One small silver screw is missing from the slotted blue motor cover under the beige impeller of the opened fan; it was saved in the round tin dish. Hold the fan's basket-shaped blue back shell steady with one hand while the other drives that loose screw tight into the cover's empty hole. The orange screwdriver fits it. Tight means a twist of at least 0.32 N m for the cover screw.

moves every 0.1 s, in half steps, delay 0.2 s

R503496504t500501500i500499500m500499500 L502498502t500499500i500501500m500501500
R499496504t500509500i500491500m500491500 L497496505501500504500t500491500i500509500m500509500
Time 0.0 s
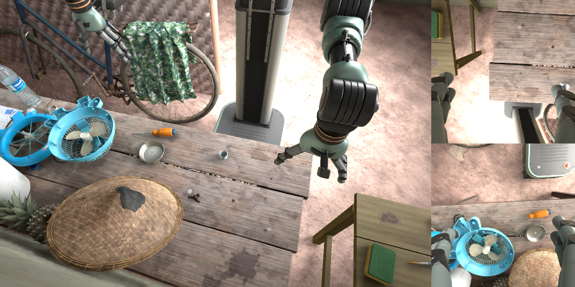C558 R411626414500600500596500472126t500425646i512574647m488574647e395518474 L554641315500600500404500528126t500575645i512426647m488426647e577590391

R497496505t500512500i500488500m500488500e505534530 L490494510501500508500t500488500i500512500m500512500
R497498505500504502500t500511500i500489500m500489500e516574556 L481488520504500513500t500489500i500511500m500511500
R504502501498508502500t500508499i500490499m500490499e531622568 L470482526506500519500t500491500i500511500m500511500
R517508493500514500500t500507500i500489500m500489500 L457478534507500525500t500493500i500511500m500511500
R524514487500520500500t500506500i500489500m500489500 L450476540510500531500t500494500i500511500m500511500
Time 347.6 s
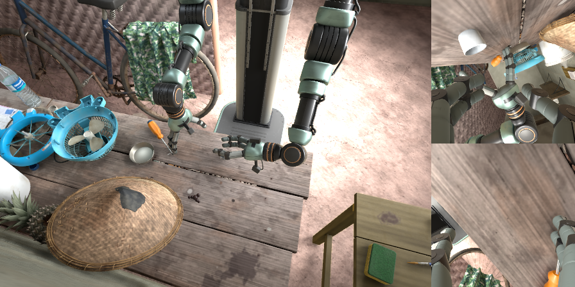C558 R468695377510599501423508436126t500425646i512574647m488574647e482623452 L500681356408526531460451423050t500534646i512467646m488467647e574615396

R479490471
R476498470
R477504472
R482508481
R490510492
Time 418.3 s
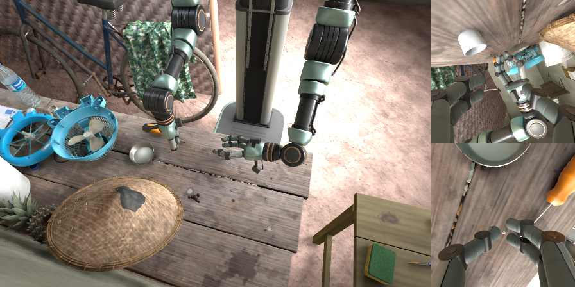C558 R456695369500600499480501598007t500488645i512512647m488512647e477622446 L500681356408526531460451423050t500534646i512467646m488467647e574615396

hold
R500500500
R500500500
hold
R500498502
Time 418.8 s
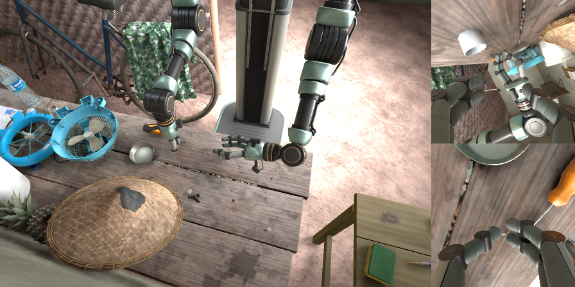C558 R456696369500600499480501598007t500488645i512512647m488512647e476622445 L500681356408526531460451423050t500534646i512467646m488467647e574615396

hold
R500500502
R500502502
R500504502
R500504502500498500500
hold
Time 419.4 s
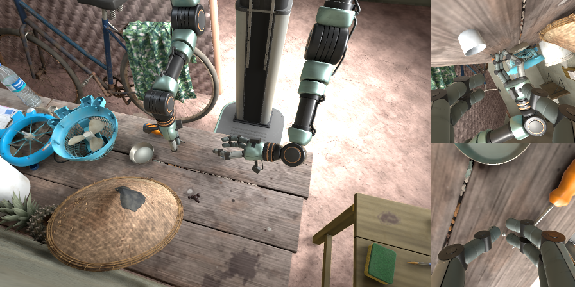C558 R456697369500600499480501598007t500488645i512512647m488512647e476622445 L500681356408526531460451423050t500534646i512467646m488467647e574615396

hold
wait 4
R500498502498500500500
hold
R500500502498500502500
hold
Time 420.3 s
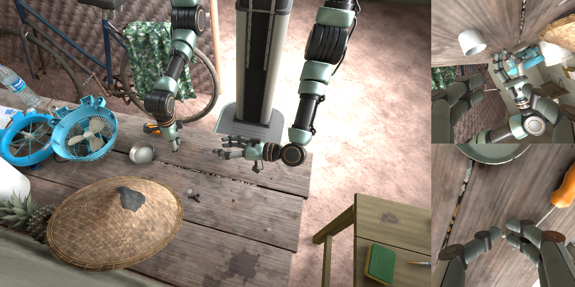C558 R456697369499600498479502598007t500488645i512512647m488512647e476622446 L500681356408526531460451423050t500534646i512467646m488467647e574615396

hold
hold
Rt500505500i500495500m500494500
hold
Rt500505500i500495500m500494500
Rt500501500i500499500m500498499
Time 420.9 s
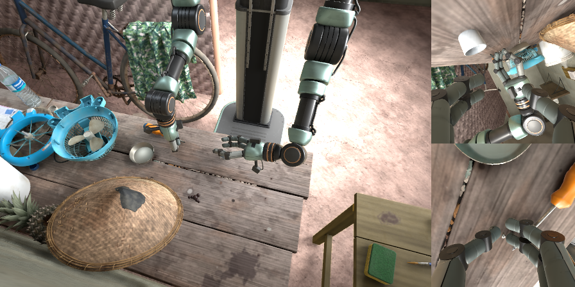C558 R456697369499600498479502598000t500491646i512508647m488508647e477622446 L500681356408526531460451423050t500534646i512467646m488467647e574615396

R500498502t500503498i500498499m500496498
hold
Rt500505498i500497499m500495498
hold
hold
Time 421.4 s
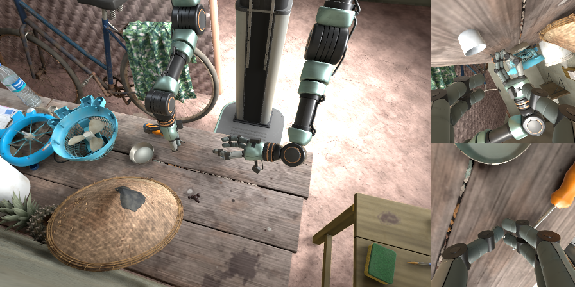C558 R456697369499600498479502598000t500493645i512505646m488507647e477622446 L500681356408526531460451423050t500534646i512467646m488467647e574615396

Rt500503499
hold
hold
R500494502
R500488502
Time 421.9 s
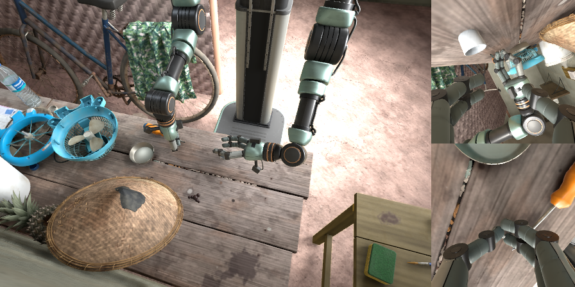C558 R456697369499600498479502598000t500493645i512505646m488507647e477622446 L500681356408526531460451423050t500534646i512467646m488467647e574615396

R500480502
R502474502
R502468500
R500464500
R500460500
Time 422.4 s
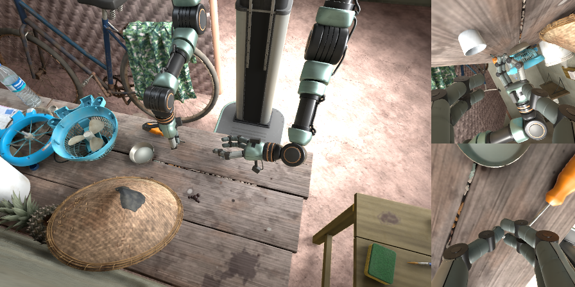C558 R456691369499600498479502598000t500493645i512505646m488507647e477622447 L500681356408526531460451423050t500534646i512467646m488467647e574615396

R500462502
R500468502
R500476502
R500486502
hold
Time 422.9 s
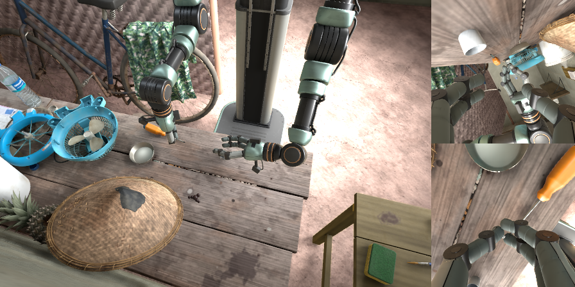C558 R456683369499600498479502598000t500493645i512504646m488507647e478622447 L500681356408526531460451423050t500534646i512467646m488467647e574615396

hold
R500510502
R500522502
R500532500
R500534500
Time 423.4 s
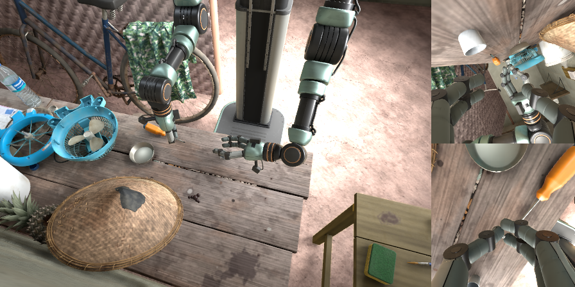C558 R456687369499600498479501598000t500493645i512504646m488507647e478622447 L500681356408526531460451423050t500534646i512467646m488467647e574615396

R500534502
R500534502
R500528502
R500522502
R500514502
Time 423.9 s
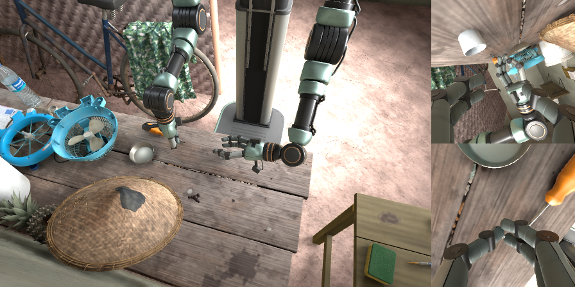C558 R456695369499600498479501598000t500493645i512504646m488507647e477622446 L500681356408526531460451423050t500534646i512467646m488467647e574615396

hold
hold
hold
Rt500502499
hold
Rt500501500i500501500m500496499
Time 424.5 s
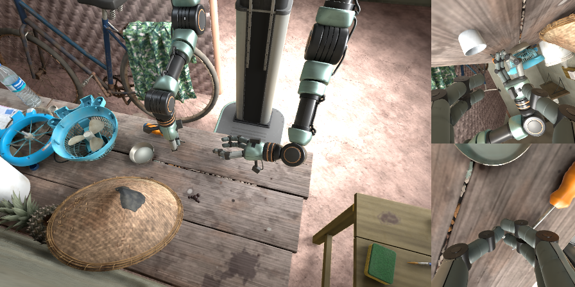C558 R456697369499600498479502598000t500492645i512504646m488507647e477622446 L500681356408526531460451423050t500534646i512467646m488467647e574615396

hold
hold
R502498502502500498500
R502498500504500497500
R500498498506500497500
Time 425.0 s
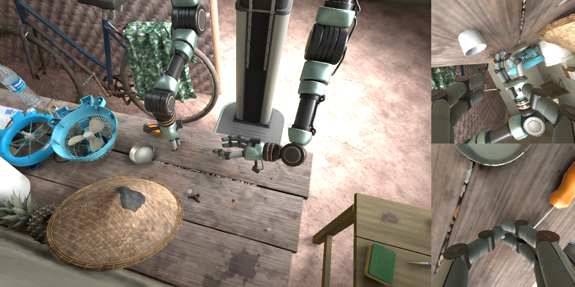C558 R456697369499600499479501598000t500492646i512505646m488507647e476622446 L500681356408526531460451423050t500534646i512467646m488467647e574615396

R498498498508500499500
R498498500508500499500
R500498500508500497500
R500498500506500497500m500497498
R500498500506500497500
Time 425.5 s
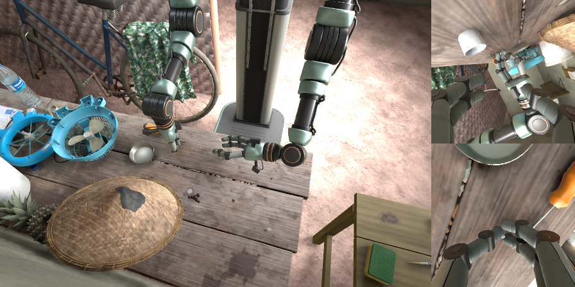C558 R456697369502600505479496598000t500492646i512505646m488507647e475621441 L500681356408526531460451423050t500534646i512467646m488467647e574615396

hold
Rm500497499
hold
hold
R501498504498500502500
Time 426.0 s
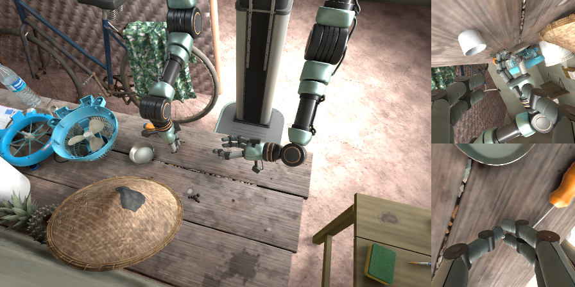C558 R456697369503600507479493598000t500492646i512505646m488508647e474620440 L500681356408526531460451423050t500534646i512467646m488467647e574615396

R501498504496500503500t500501499i500501500m500497499
R501498504492500503500
R500496502491500504500
R503498504492500503500
R500498502492500503500
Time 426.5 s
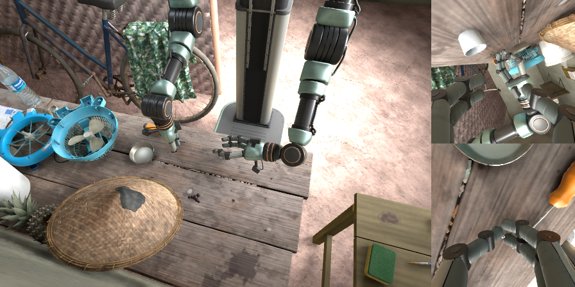C558 R456697369501600503479497598000t500491645i512506646m488507647e475621443 L500681356408526531460451423050t500534646i512467646m488467647e574615396

R501498504492500501500
R501498504494500501500
hold
hold
hold
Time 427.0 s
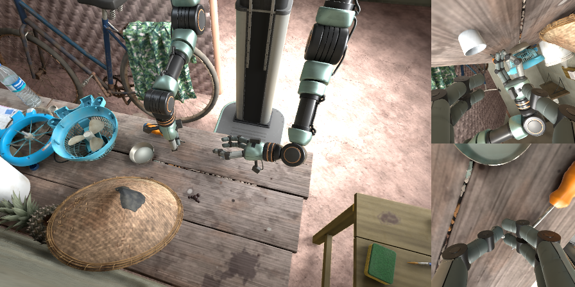C558 R456697369499600498479502598000t500491645i512506646m488507647e476622446 L500681356408526531460451423050t500534646i512467646m488467647e574615396

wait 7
R500500500502500500500
R500500500506500499500
R500500500508500497500
R500498500506500497500
R500498500506500497500
R500500500506500499500
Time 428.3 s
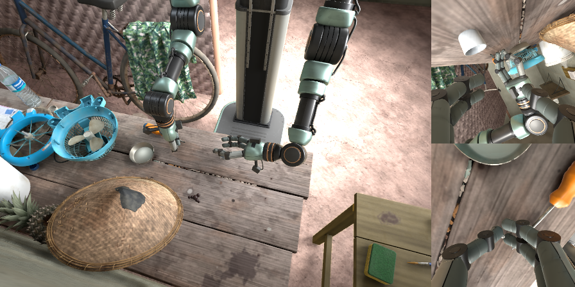C558 R456697369501600502479498598000t500491645i512506646m488507647e475621443 L500681356408526531460451423050t500534646i512467646m488467647e574615396

R500498500504500499500
hold
R500498502
hold
hold
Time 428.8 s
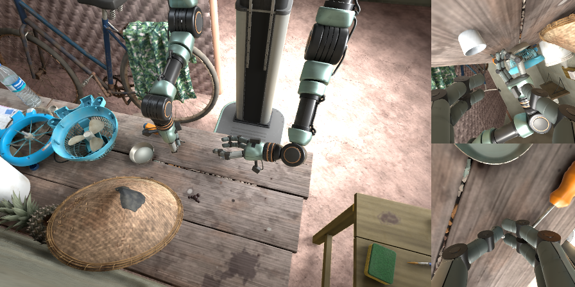C558 R456697369502600505479495598000t500491645i512506646m488507647e474621441 L500681356408526531460451423050t500534646i512467646m488467647e574615396

R500500502
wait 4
R500498500502500500500
R500498500504500499500
R500498500506500497500
R500498500506500497500
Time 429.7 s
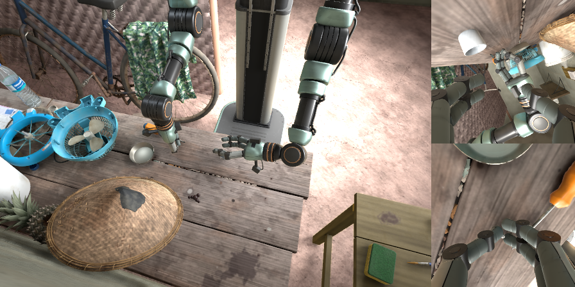C558 R456697369502600507479494598000t500491645i512506646m488507647e474620440 L500681356408526531460451423050t500534646i512467646m488467647e574615396

R500498500506500497500
R500498500506500497500
R500498500506500497500
R500498500504500499500
hold
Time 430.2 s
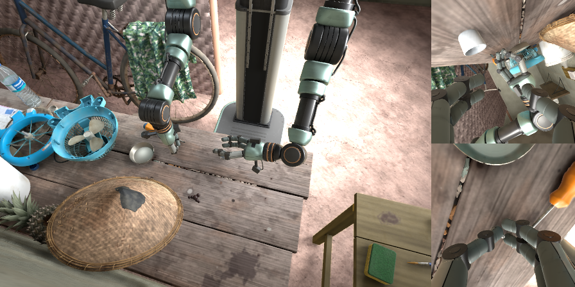C558 R456697369505599511479490597000t500491645i512506646m488507647e472619436 L500681356408526531460451423050t500534646i512467646m488467647e574615396

hold
hold
R500500502
hold
hold
R500500502
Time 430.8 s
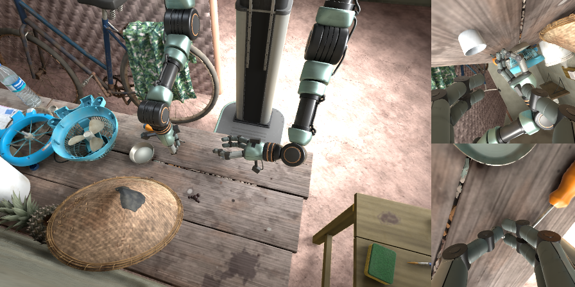C558 R456697368505599513479489597000t500492645i512506646m488507647e472619436 L500681356408526531460451423050t500534646i512467646m488467647e574615396

hold
hold
R500492502
R500482502500498500500
R502472502496494501500
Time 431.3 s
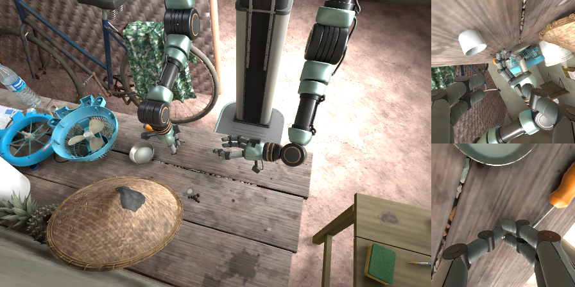C558 R456697368505599513479489597000t500492645i512506646m488507647e472619436 L500681356408526531460451423050t500534646i512467646m488467647e574615396

R503466504490488502500
R503462504487480504500
R501462504487472504500
R500474502492462501500
R500486502496452499500
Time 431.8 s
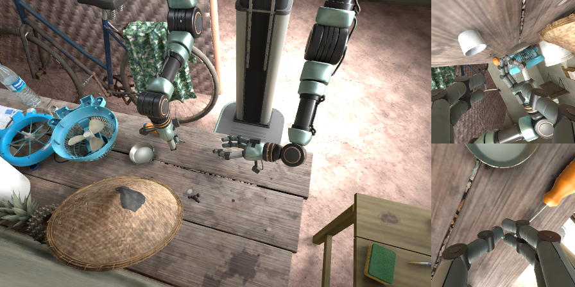C558 R456689369501600505466496594000t500491645i512506646m488507647e476621442 L500681356408526531460451423050t500534646i512467646m488467647e574615396

R500492500498448498500
R500494502498448498500
R502494502500446498500
R502494502500446498500
R502492502498446500500
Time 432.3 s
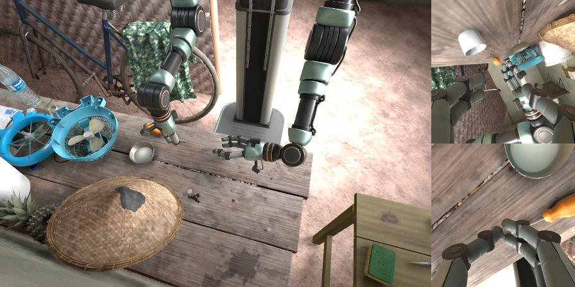C558 R456687369501600503431499572000t500491645i512506646m488507647e476621444 L500681356408526531460451423050t500534646i512467646m488467647e574615396

R500494502498446500500
R500494502500446498500
R500494502500448498500
R500494502498446498500
R500494502498446498500
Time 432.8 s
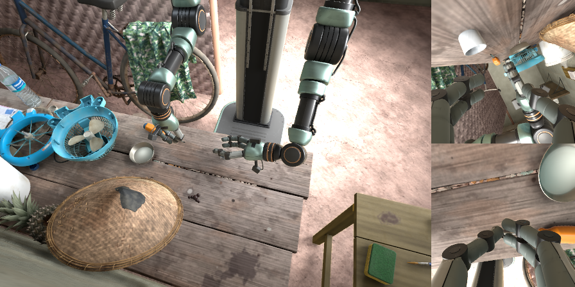C558 R456685369500600502404500526000t500491645i512506646m488507647e477621444 L500681356408526531460451423050t500534646i512467646m488467647e574615396

R500492502498448498500
R500494502500448498500
R500494502500446498500
R500494500498446498500
R500494502498446500500
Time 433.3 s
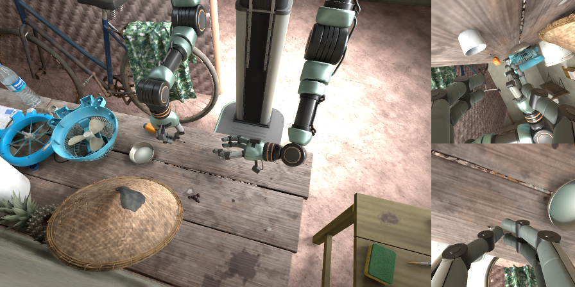C558 R456684369501600501403501478000t500491645i512506646m488507647e477622445 L500681356408526531460451423050t500534646i512467646m488467647e574615396

R500494502498446500500
R502492502500448498500
R502494502500452498500
R500494502498458498500
R500496502498464500500
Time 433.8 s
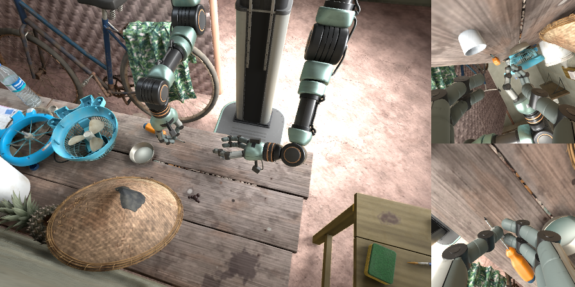C558 R456683369502600501421502439000t500491645i512506646m488507647e477622445 L500681356408526531460451423050t500534646i512467646m488467647e574615396

R500496502500474500500
R500498502500484500500
R500498502500492500500
hold
hold
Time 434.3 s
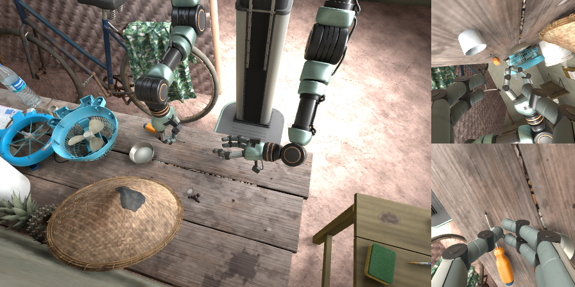C558 R456682369502600500439501421000t500491645i512506646m488507647e477622445 L500681356408526531460451423050t500534646i512467646m488467647e574615396

hold
R500498502500506500500
R500500502500514500500
R500502502500524500500
R500504502500532500500
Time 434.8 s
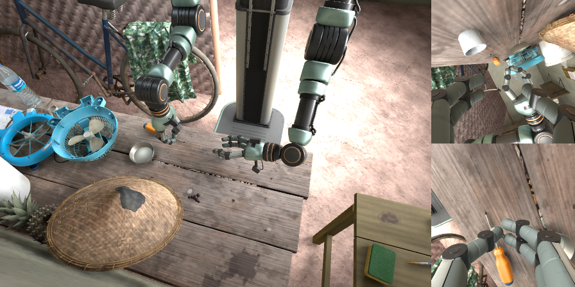C558 R456682369502600501436502423000t500491645i512506646m488507647e477622445 L500681356408526531460451423050t500534646i512467646m488467647e574615396

R500504502500540502500
R500506502502546502500
R500506502502550502500
R500506500500552502500
R500506500500552502500
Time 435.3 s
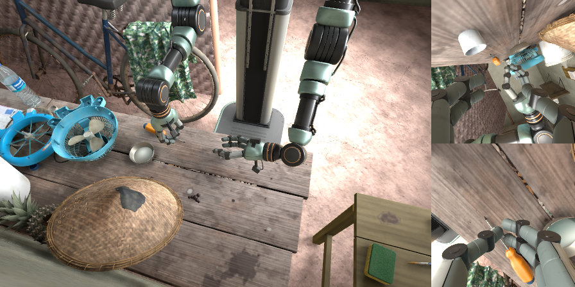C558 R456684369501600501412502452000t500491645i512506646m488507647e477622445 L500681356408526531460451423050t500534646i512467646m488467647e574615396

R500506502500552500500
R500506502500552500500
R500506502500552502500
R500506502502552502500
R502506502502552502500
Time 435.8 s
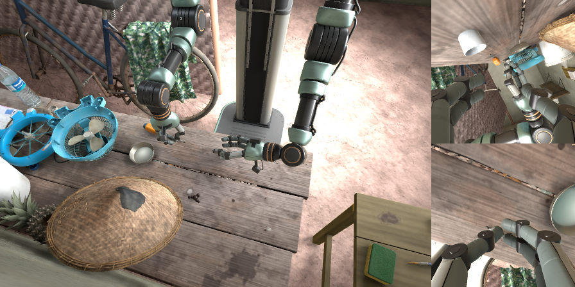C558 R456687369501600501400501503000t500491645i512506646m488507647e477622445 L500681356408526531460451423050t500534646i512467646m488467647e574615396

R500506502500552502500
R500506502500552502500
R500506502500552500500
R500506502500552500500
R500506502502550502500
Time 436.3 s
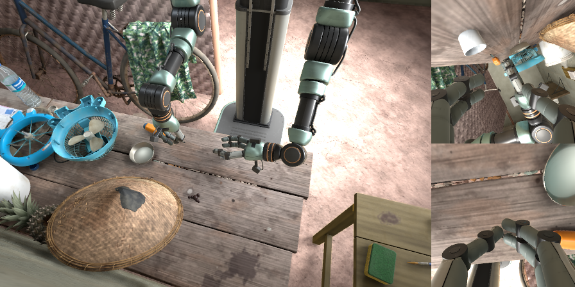C558 R456689369501600502412500548000t500491645i512506646m488507647e476621444 L500681356408526531460451423050t500534646i512467646m488467647e574615396

R500506502502552502500
R500506502500552502500
R500506502500552502500
R500506502502552502500
R500506502502550502500
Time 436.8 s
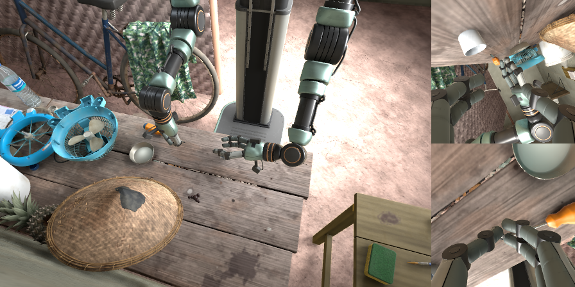C558 R456691369501600503440498580000t500491645i512506646m488507647e476621444 L500681356408526531460451423050t500534646i512467646m488467647e574615396

R500504502500546500500
R500504502500540500500
R500506502500530502500
R500510502500522502500
R500514502
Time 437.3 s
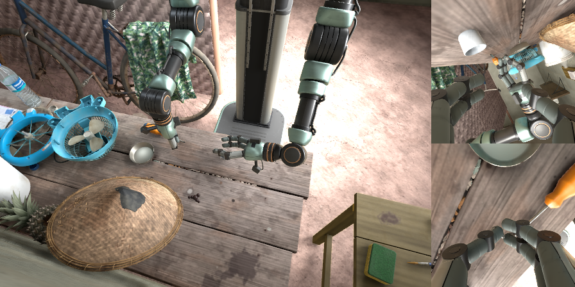C558 R456693369501600504475497597000t500491645i512506646m488507647e475621443 L500681356408526531460451423050t500534646i512467646m488467647e574615396

R500516500500504500500
R500514500
R500510500
R501506504
hold
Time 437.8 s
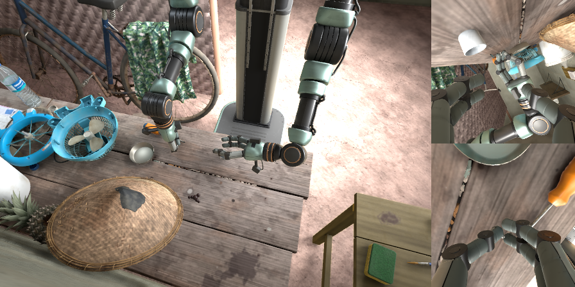C558 R456697369501600504480496598000t500491645i512506646m488507647e475621442 L500681356408526531460451423050t500534646i512467646m488467647e574615396

hold
R500498500
hold
hold
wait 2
R500500502502500500500
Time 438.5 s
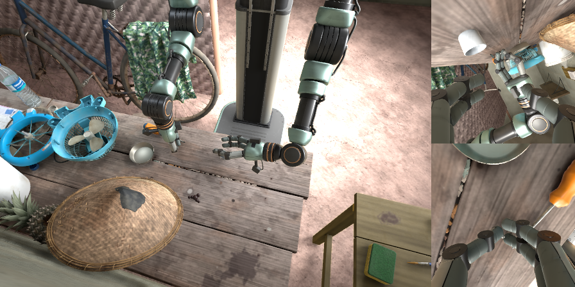C558 R456697369501600504480497598000t500491645i512506646m488507647e475621442 L500681356408526531460451423050t500534646i512467646m488467647e574615396

hold
hold
hold
R500500502502500498500
hold
R500498500
